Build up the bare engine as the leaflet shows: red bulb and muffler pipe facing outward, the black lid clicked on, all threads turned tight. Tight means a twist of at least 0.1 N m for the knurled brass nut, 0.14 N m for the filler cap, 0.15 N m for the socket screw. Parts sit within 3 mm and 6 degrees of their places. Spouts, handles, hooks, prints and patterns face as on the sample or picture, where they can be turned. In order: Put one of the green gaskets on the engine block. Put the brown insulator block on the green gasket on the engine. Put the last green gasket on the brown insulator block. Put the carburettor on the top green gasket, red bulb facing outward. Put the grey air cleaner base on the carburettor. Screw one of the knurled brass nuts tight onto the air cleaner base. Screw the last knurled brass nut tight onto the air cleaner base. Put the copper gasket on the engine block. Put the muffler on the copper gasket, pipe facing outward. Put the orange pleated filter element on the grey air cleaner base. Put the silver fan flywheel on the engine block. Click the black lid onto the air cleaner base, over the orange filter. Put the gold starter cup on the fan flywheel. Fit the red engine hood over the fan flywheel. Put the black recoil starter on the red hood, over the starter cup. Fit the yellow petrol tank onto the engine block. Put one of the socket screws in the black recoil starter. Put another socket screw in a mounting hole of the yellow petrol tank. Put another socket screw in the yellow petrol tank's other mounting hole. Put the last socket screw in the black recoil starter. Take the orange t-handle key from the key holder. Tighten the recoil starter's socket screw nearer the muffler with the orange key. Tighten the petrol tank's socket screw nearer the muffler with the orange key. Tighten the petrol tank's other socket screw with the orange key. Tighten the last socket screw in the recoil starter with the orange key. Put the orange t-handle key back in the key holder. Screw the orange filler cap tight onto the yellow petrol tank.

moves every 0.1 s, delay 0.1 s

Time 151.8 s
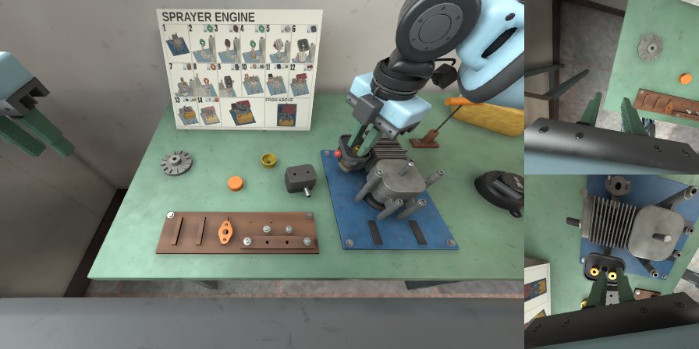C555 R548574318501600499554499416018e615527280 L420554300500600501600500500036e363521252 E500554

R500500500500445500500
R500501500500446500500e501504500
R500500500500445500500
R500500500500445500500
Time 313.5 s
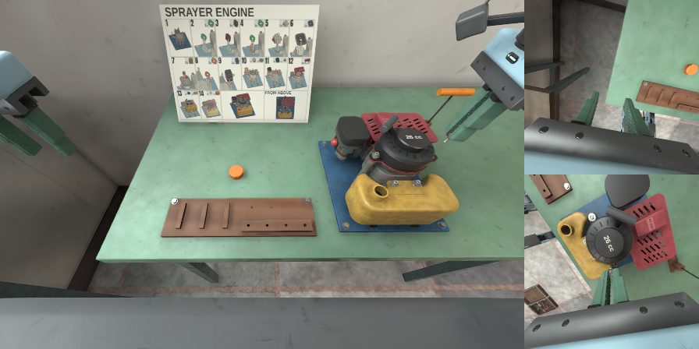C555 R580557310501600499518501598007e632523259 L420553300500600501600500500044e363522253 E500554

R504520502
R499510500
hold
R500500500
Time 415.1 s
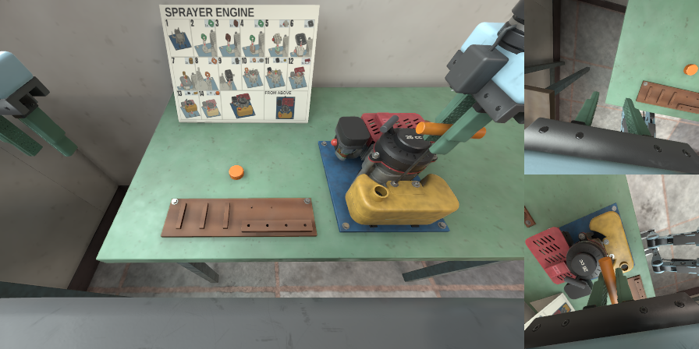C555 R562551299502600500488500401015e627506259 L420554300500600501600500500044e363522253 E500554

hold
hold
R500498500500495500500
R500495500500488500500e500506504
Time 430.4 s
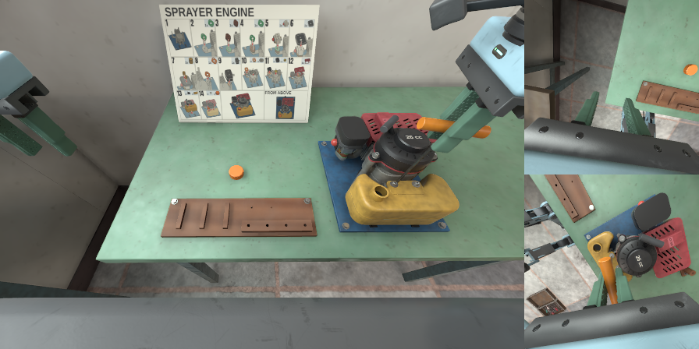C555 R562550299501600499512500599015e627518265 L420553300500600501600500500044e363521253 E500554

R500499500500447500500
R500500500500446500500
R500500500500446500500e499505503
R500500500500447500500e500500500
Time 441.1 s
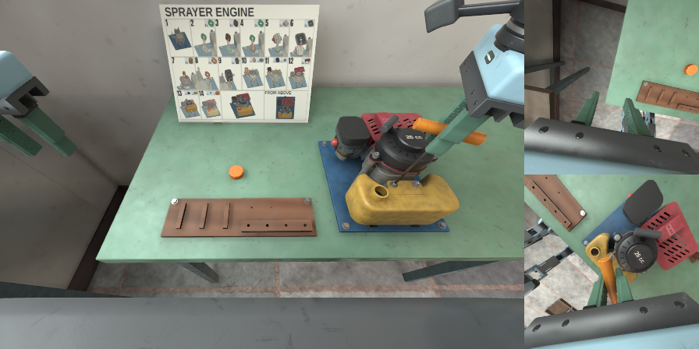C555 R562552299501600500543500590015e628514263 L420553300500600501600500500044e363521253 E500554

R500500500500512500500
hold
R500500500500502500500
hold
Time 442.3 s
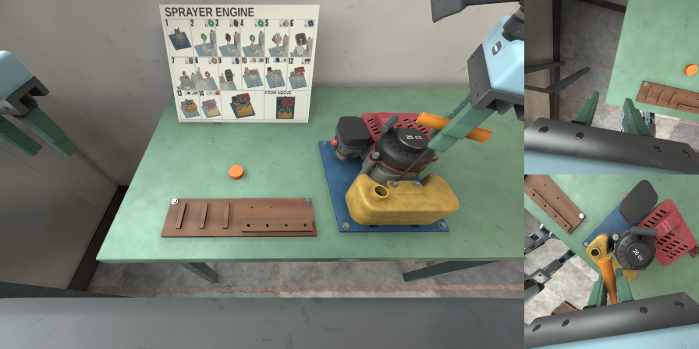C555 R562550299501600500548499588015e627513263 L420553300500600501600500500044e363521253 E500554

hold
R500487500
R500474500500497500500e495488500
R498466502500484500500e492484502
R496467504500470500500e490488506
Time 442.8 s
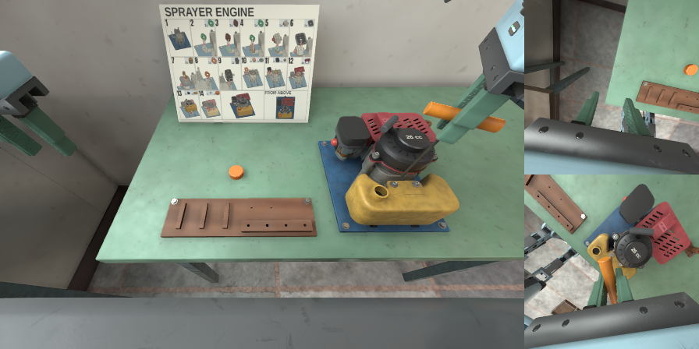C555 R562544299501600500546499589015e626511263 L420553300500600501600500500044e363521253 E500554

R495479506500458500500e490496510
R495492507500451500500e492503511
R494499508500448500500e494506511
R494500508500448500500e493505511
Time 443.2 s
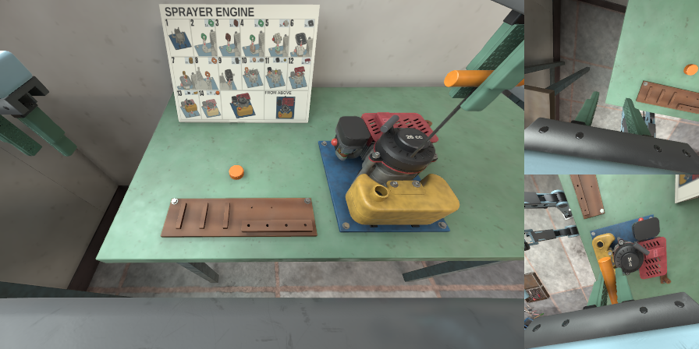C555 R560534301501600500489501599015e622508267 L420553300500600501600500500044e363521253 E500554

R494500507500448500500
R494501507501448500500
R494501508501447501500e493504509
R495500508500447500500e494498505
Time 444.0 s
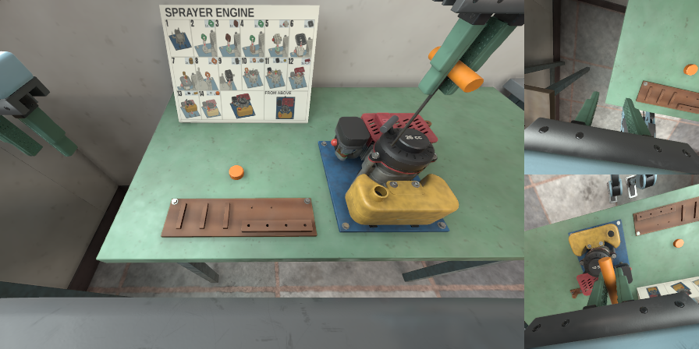C555 R555535308501600499401501488015e616511274 L420554301500600501600500500044e363522253 E500554

R497514504500469500500e500506503
R499517502500488500500
R500512500
hold
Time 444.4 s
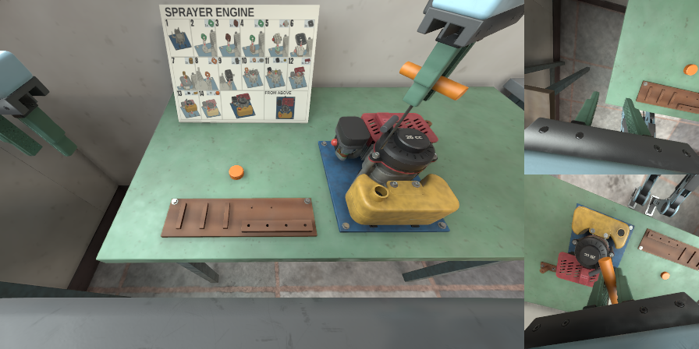C555 R553541310502600499417501444015e616512275 L420553300500600501600500500044e363521253 E500554

hold
R500499500500500500500
hold
R500501501
R500502501
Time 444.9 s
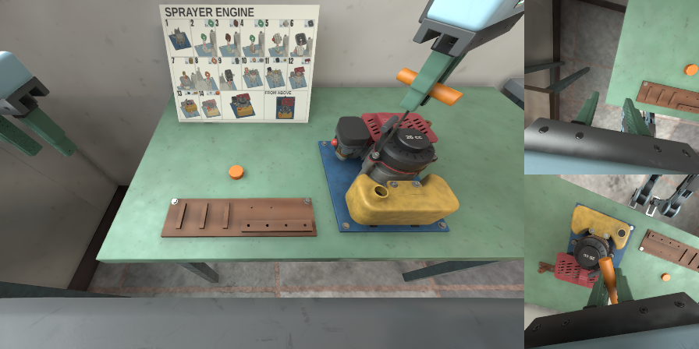C555 R553542310502600499418501443015e616512275 L420554300500600501600500500044e363521253 E500554

R501504500
R501504500500503500500
R500502500500521500500
R500501500500540500500e502495496
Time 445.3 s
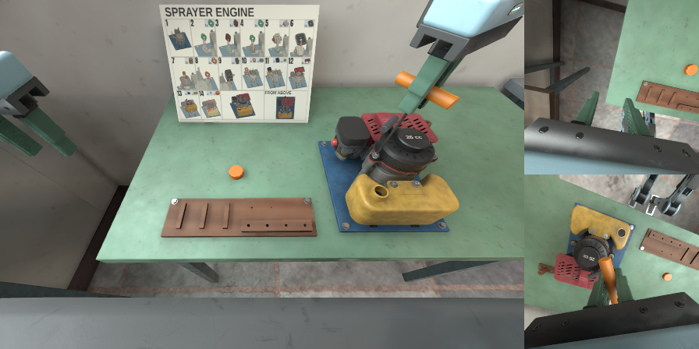C555 R553543310502600499414501448015e616513275 L420553300500600501600500500044e363522253 E500554

R500501500500549500500
R500500500500551500500e501492495
R500500500501551500500
R500499500501547500500e500492496
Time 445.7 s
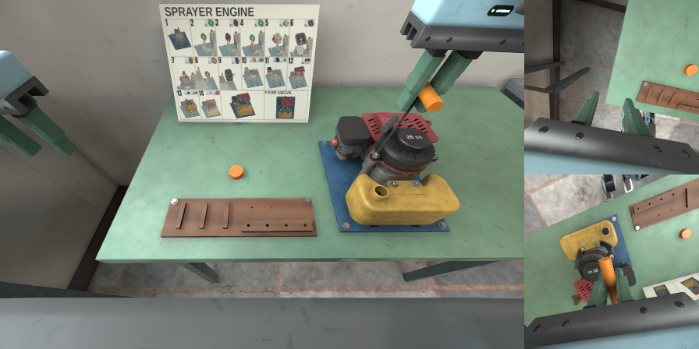C555 R553543310501600499402502519015e617510273 L420553300500600501600500500044e363521253 E500554

R500500500500529500500
R500501501500510500500
hold
hold
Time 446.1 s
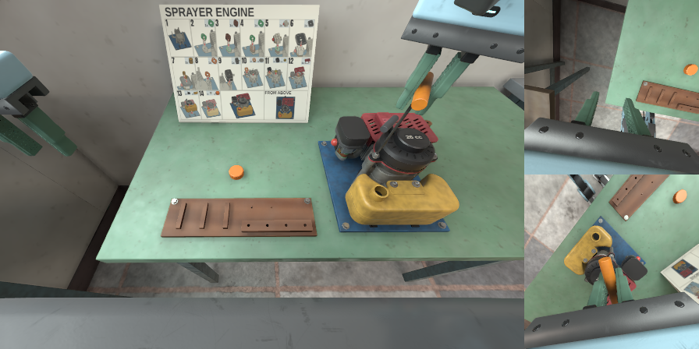C555 R553543310501600499415501552015e617508272 L420553300500600501600500500044e363521253 E500554

hold
R500501500500522500500
R500500500500544500500e500491495
R500500500500552500500
R500500500500552500500
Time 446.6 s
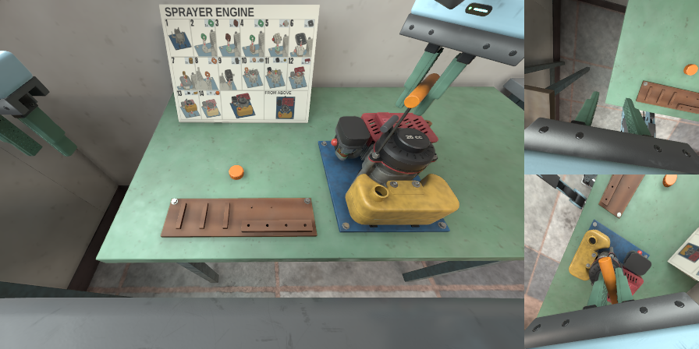C555 R553543310501600499435501576015e617507271 L420553300500600501600500500044e363521253 E500554

R500500500500552500500e499491495
R500500500500552499500
R500500500500553499500e498489495
R500500500500553500500
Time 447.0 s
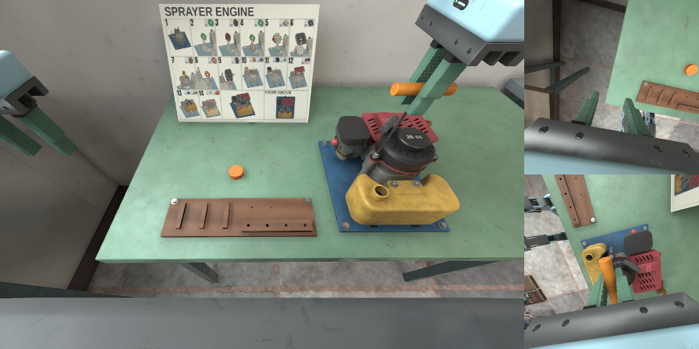C555 R553543310502600500509500600015e617503269 L420553300500600501600500500044e363521253 E500554

R501500500500552500500e500500500
R500500500500552500500
R500500500500552500500
R500500499500552500500e500500500
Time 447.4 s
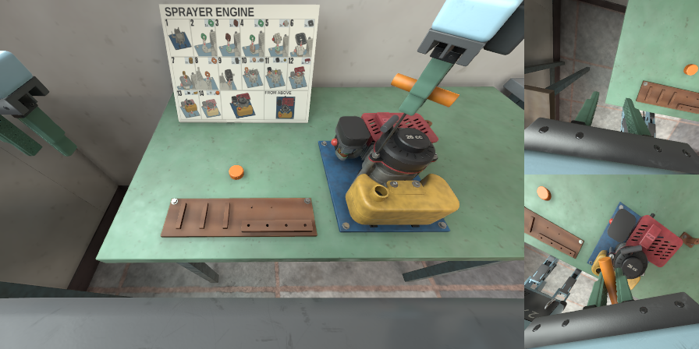C555 R553543310502600499577499564015e616501268 L420553300500600501600500500044e363521253 E500554

R500500500500553500500
R500500500500553500500e500501501
R500500500500552500500
R500500500500552500500e501501500
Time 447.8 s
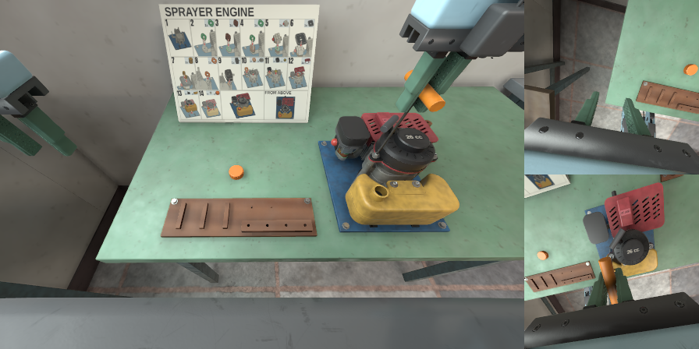C555 R553543310502600499599498490015e616501268 L420553300500600501600500500044e363521253 E500554

R500500500500553500500
R500500500500553500500
R500500500500552500500e501503501
R500500500500552500500
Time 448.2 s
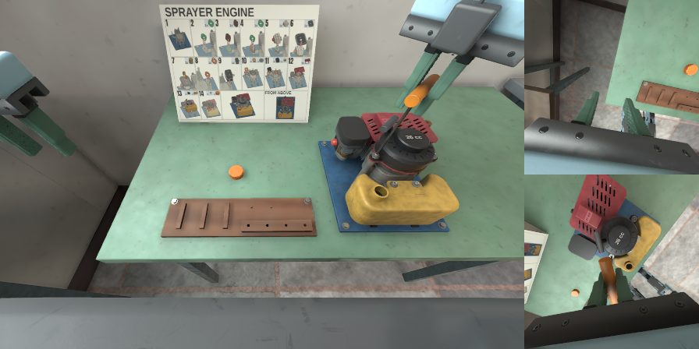C555 R553544310502600499563498422015e616500268 L420554300500600501600500500044e363521253 E500554

R500500500500553500500
R500500500501549500500
R500500500501530500500
R500500500500511500500
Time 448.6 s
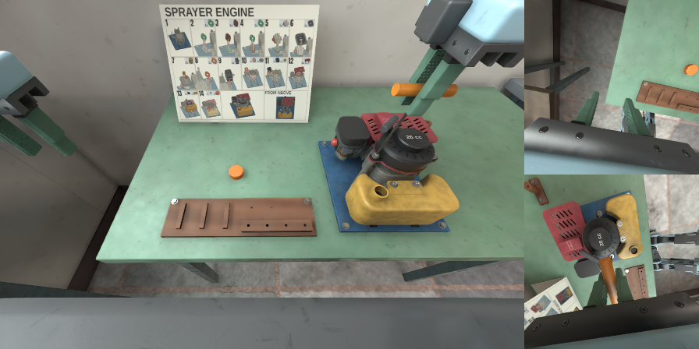C555 R553544310502600499491499400015e616500268 L420553300500600501600500500044e363522253 E500554

hold
hold
R500497500500493500500
R500494500500485500500
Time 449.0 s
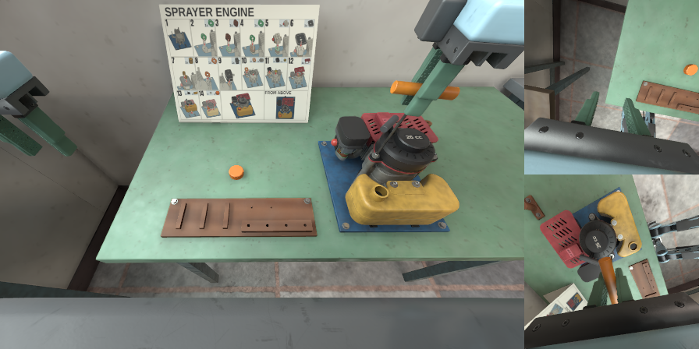C555 R553544310502600499481499402015e616500267 L420553300500600501600500500044e363521253 E500554

R500495500500469500500e499502502
R500498500500455500500e500505503
R500500500500448500500
R500500500500447500500
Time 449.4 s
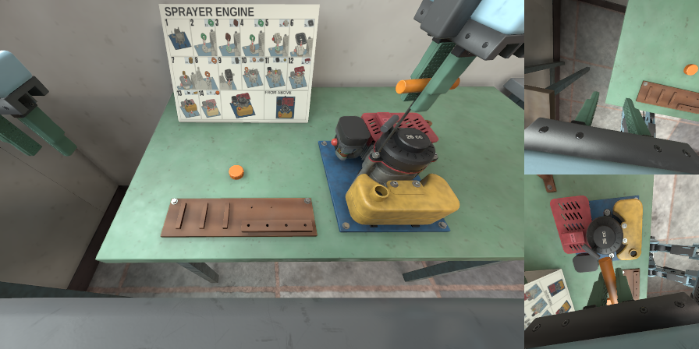C555 R553542310502600499525499403015e616501268 L420553300500600501600500500044e363521253 E500554

R500501500500447500500e501508505
R500500500499447500500
R500500500499447500500
R500501500500447500500e500508504
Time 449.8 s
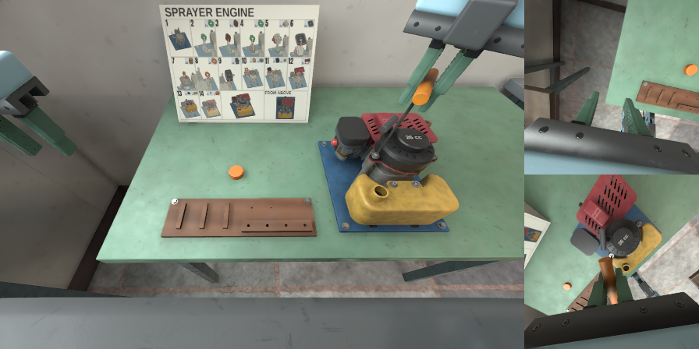C555 R553542310502600499587498451015e617505271 L420554301500600501600500500044e363522253 E500554

R500500500500447500500
R501499500500447500500
R500500500500446500500e501509504
R500501500500447500500
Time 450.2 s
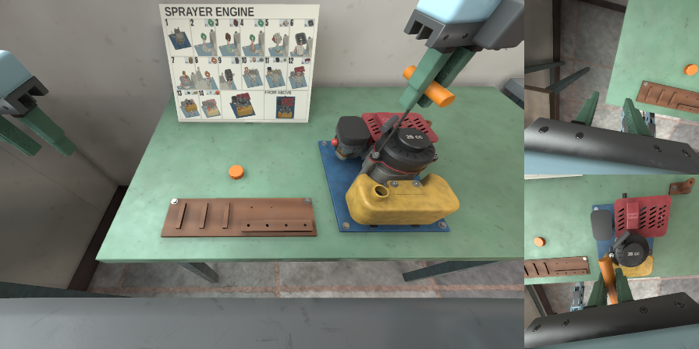C555 R553542310502600499596499528015e617509273 L420553300500600501600500500044e363521253 E500554

R500500500500447500500e499506504
R500500500499446500500
R500500500499446500500
R500500500500447500500e499501501
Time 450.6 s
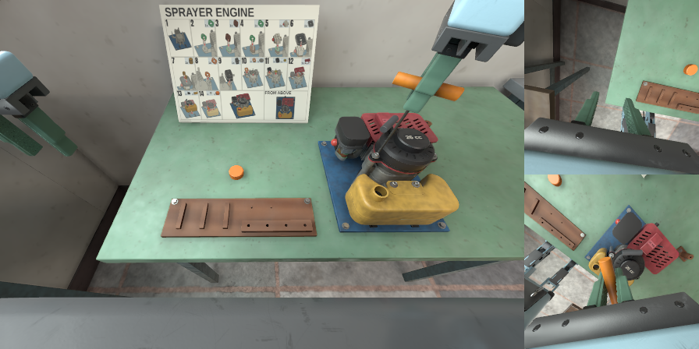C555 R553542310502600499546500589015e616513275 L420554301500600501600500500044e363522253 E500554

R500500500500447500500e502497497
R500499499500447500500
R500500500500447500500e500500500
R500501501500446500500e501497498
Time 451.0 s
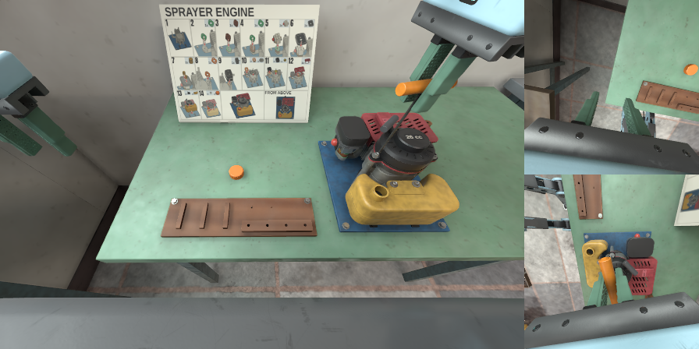C555 R553542310502600499468502595015e616514275 L420553300500600501600500500044e363521253 E500554

R500499500500447501500
R500500500500447501500e499501501
R500500500500446500500e500498499
R500499500500446500500e500500500
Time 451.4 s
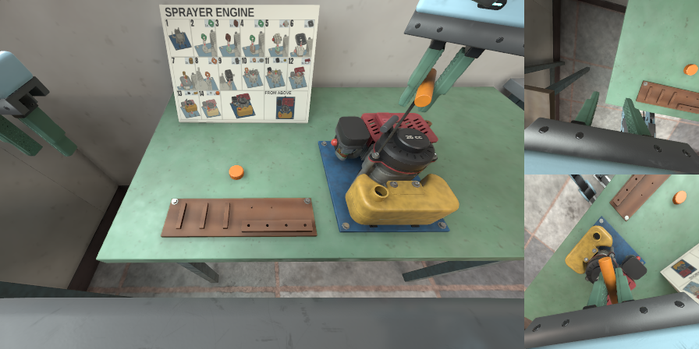C555 R553542310502600499409502542015e616514275 L420553300500600501600500500044e363522253 E500554

R500500500500447500500e500500500
R500501500500451500500e499496499
R500501500500469500500
R499502500500489500500
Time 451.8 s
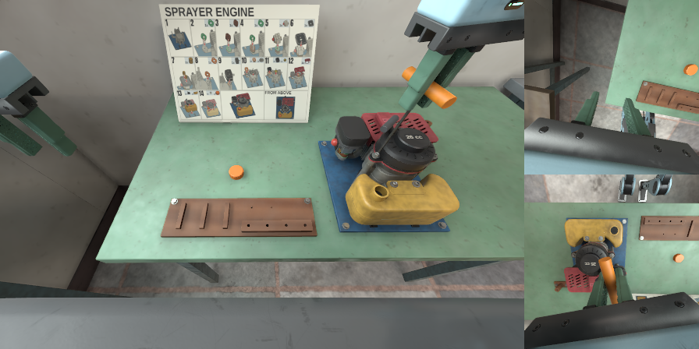C555 R553542310502600499406502466015e616513275 L420553300500600501600500500044e363521253 E500554

R499503500500498501500
R500504500
R500503500500500500500
hold
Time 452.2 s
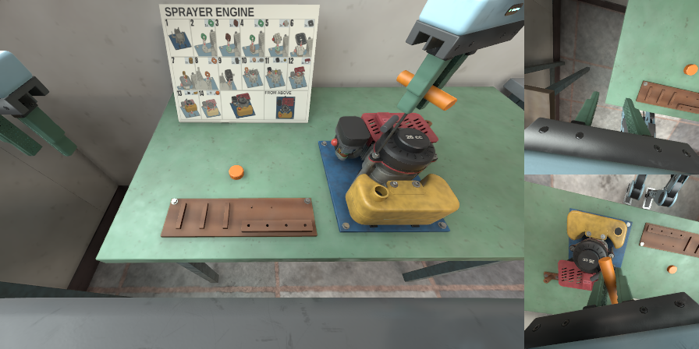C555 R553543310501600500410501457015e617513275 L420553300500600501600500500044e363521253 E500554

R500500500
hold
hold
R500501500
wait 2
R500501500500523500500
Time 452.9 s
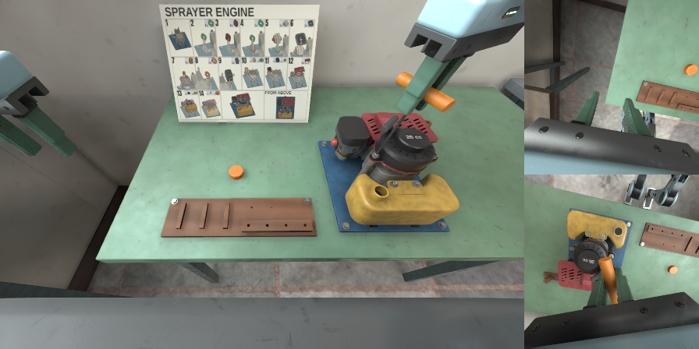C555 R553543310502600500410501457015e617514275 L420553300500600501600500500044e363521253 E500554

R500501500500546500500e501493496
R500501500500554500500
R500501500500554500500e501491495
R500501500500554500500
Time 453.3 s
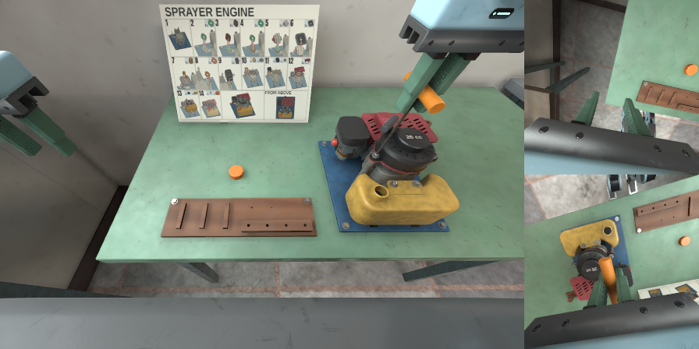C555 R553543310501600500400501509015e617512274 L420553300500600501600500500044e363521253 E500554

R500501500500554500500
R500501500500554500500e500491495
R500501500500554500500
R500501500500555500500e500491495
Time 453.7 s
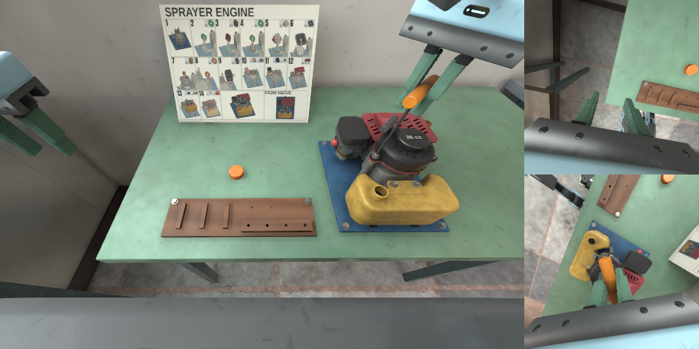C555 R553544310501600500439501579015e617508272 L420553300500600501600500500044e363522253 E500554

R500501500500555500500
R500501500500554500500e499490495
R500501500499554500500
R500501500500554500500e499491495
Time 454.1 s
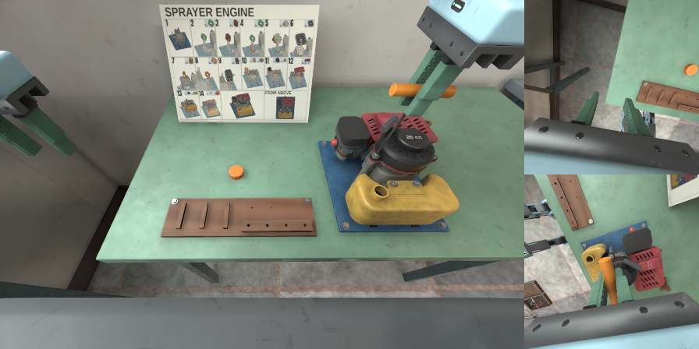C555 R553544310502600500516500599015e617504270 L420553300500600501600500500044e363521253 E500554

R500500500500555500500
R500500500500555500500e499490494
R500500500500554500500
R500500500500553500500
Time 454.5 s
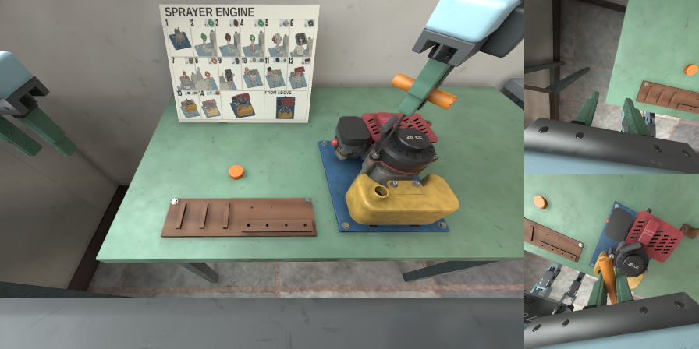C555 R553544310502600499583499555015e616500267 L420553300500600501600500500044e363521253 E500554

R500500500500552500500
R500500500500552500500
R500500500500552500500e501502501
R500500500500552500500
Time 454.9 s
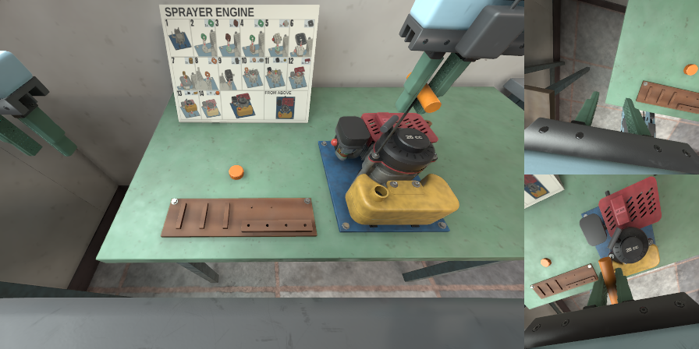C555 R553544310502600499598498479015e616497266 L420553300500600501600500500044e363521253 E500554

R500500500500551500500
R500500500500552500500e501502500
R500500500500552500500
R500500500500552500500
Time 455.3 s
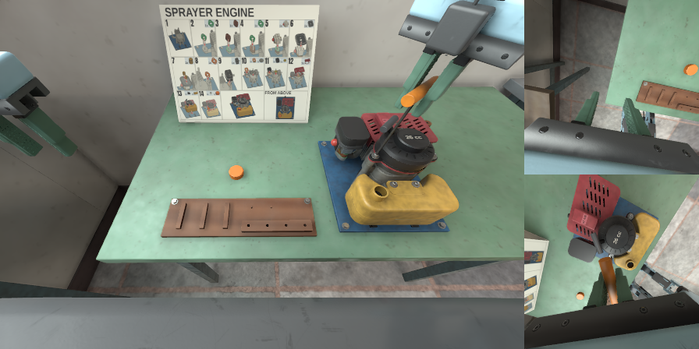C555 R553544310502600499555498416015e616498266 L420554300500600501600500500044e363522253 E500554

R500500500501553500500
R500500500501540500500e498491494
R500500500500518500500
hold
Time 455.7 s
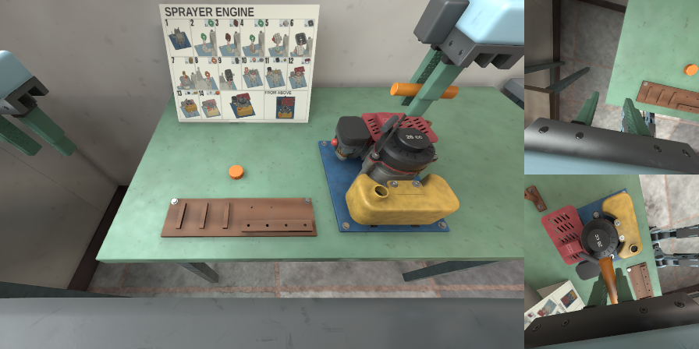C555 R553544310502600499486500401015e615495265 L420553300500600501600500500044e363521253 E500554

hold
R500497500500494500500e502505503
R500494500500485500500e503512508
R500496500500469500500e504520512
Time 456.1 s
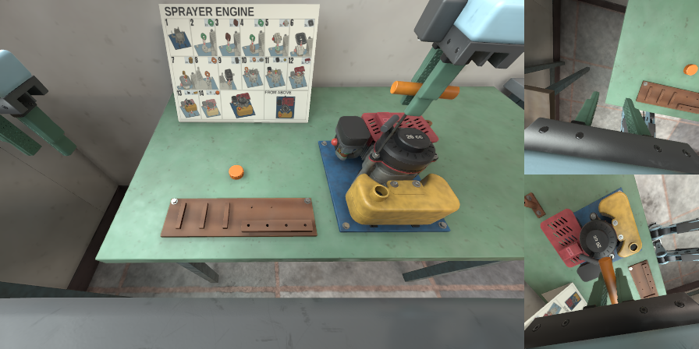C555 R553543310502600499486499401015e615495265 L420553300500600501600500500044e363521253 E500554

R501499500500455500500
R501500500500449500500
R500500500499447500500
R500500500499447500500e500508505
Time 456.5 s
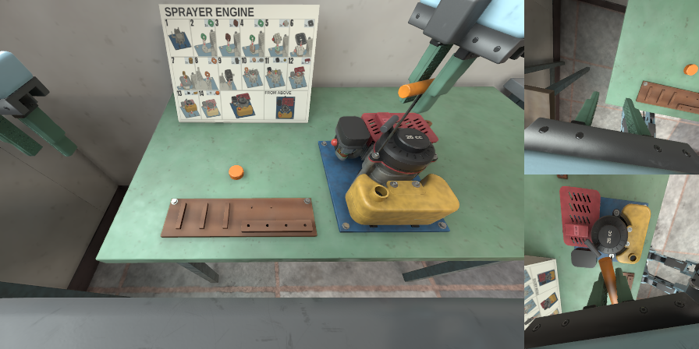C555 R553542310502600500544499410015e617503269 L420553300500600501600500500044e363521253 E500554

R500500500500447500500
R500500500500447500500
R500500500500447500500e500505503
R500500500500447500500e500500500
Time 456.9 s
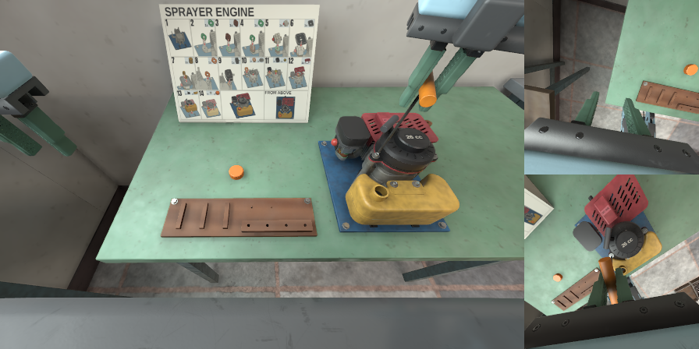C555 R553542310502600499595498470015e617507272 L420553300500600501600500500044e363521253 E500554

R500500499500447500500
R500500500500447500500
R500500500500446500500
R500500500500446500500e500508504
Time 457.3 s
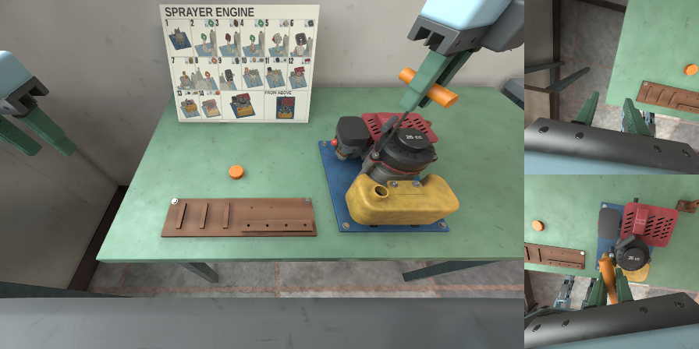C555 R553542310501600500588499548015e617509273 L420553300500600501600500500044e363521253 E500554

R500500500500447499500
R500500500500447499500e498505504
R500501500499447500500
R500500500499447500500e500502501
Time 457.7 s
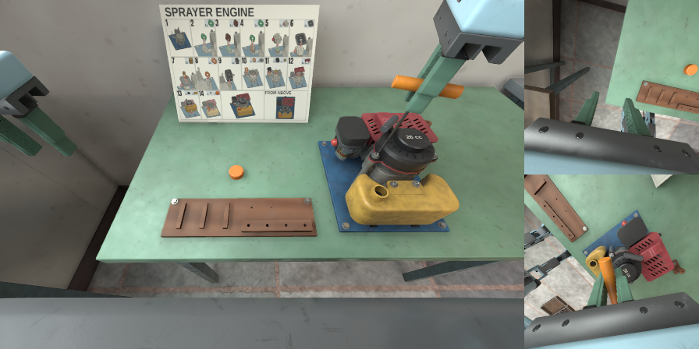C555 R553542310502600500526500596015e616513275 L420553300500600501600500500044e363521253 E500554

R500500500500446500500e500498499
R499499500500446500500
R500500500500447500500e500502501
R500500500500447500500e501499499
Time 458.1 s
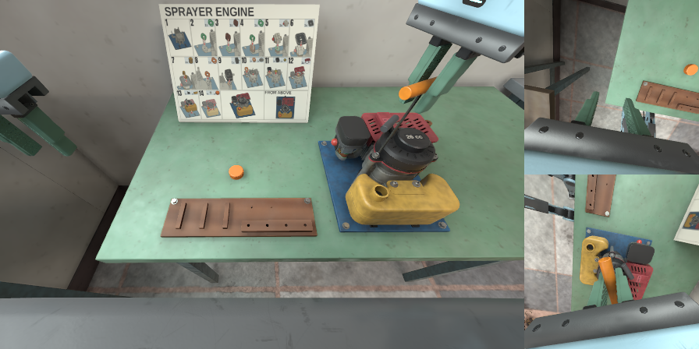C555 R553542310502600499448502586015e616514275 L420553300500600501600500500044e363521253 E500554

R500500500500447501500e501495497
R500500500499447500500
R500500500500447500500e501502500
R500501500500446500500e500496498
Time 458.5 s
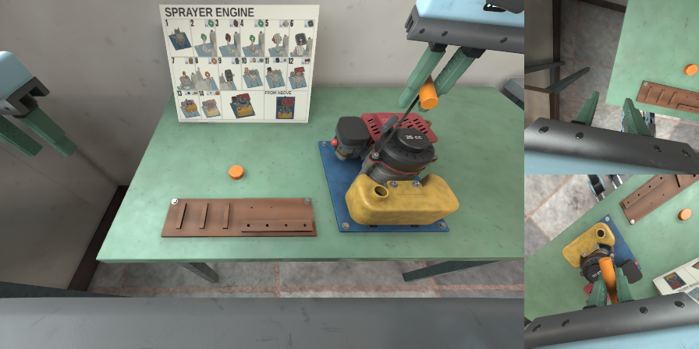C555 R553542310502600499403502523015e616513275 L420554301500600501600500500044e363522253 E500554

R500499500500450500500
R500500500500469501500
R500502501500489501500
R500504501
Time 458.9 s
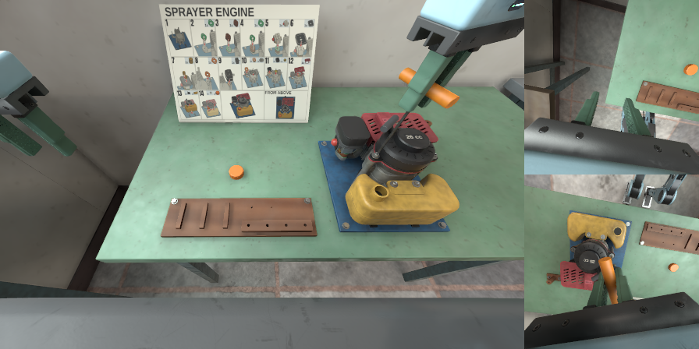C555 R553542310502600500410501457015e616514275 L420553300500600501600500500044e363521253 E500554

R499504500
R499503499
hold
R500501500500500500500
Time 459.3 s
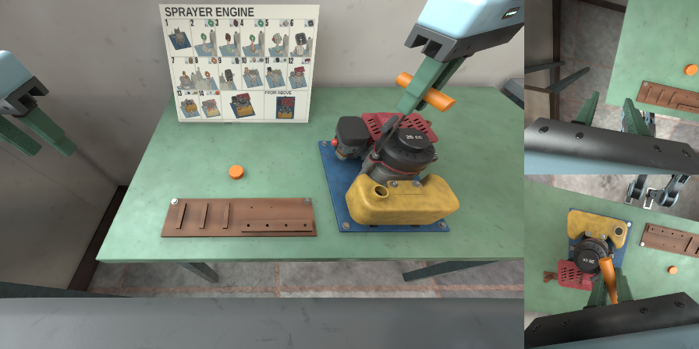C555 R553544310501600500410501456015e617515275 L420553300500600501600500500044e363521253 E500554

hold
R500501500500504500500
R500501500500523500500e501495497
R500501501499543500500
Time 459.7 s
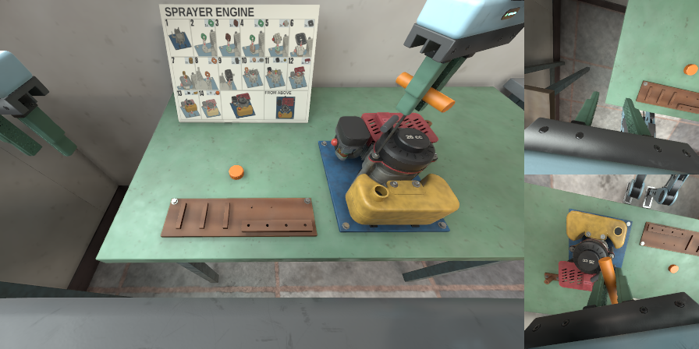C555 R553544310502600500407501462015e617514275 L420553300500600501600500500044e363521253 E500554

R501501501499552500500e500491496
R500500500500554500500
R500500499501554500500
R500500499501554500500e501492495
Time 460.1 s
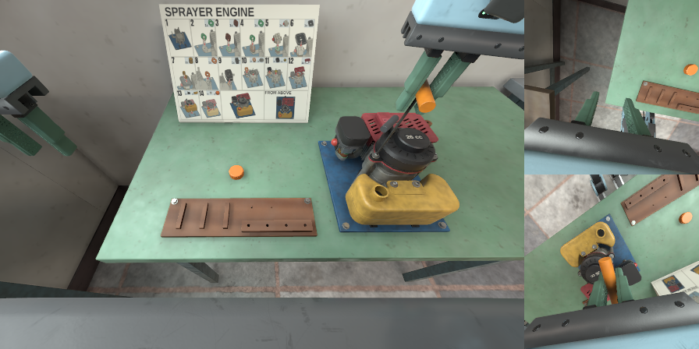C555 R553544310501600499407502538015e617511273 L420553300500600501600500500044e363521253 E500554

R500500500500555500500
R500500500499555500500e500490495
R500500500499554500500
R500500500500554500500e499490495
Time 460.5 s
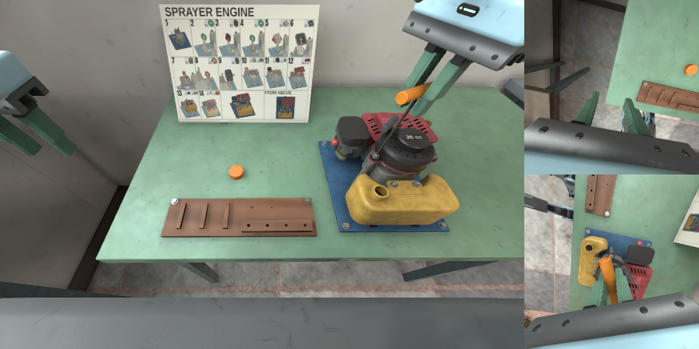C555 R553544310501600500465501594015e617508271 L420553300500600501600500500044e363522253 E500554

R500500500500554500500
R500500500500554500500e499490495
R500500500500554500500
R500500500500554500500
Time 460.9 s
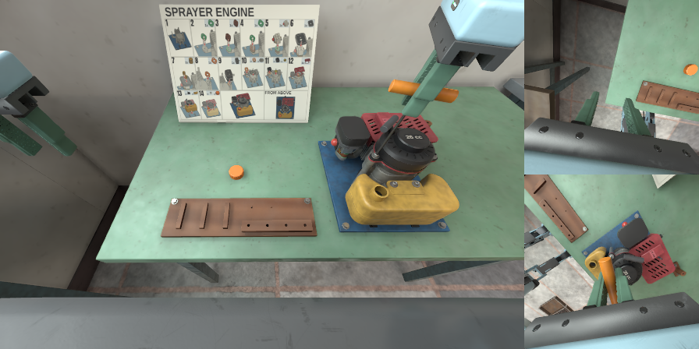C555 R553544310501600500544500590015e617504269 L420553301500600501600500500044e363522253 E500554

R500500500500555500500e498490495
R500500500500555500500
R500499500500553500500e497489494
R500499500500552500500e499496498
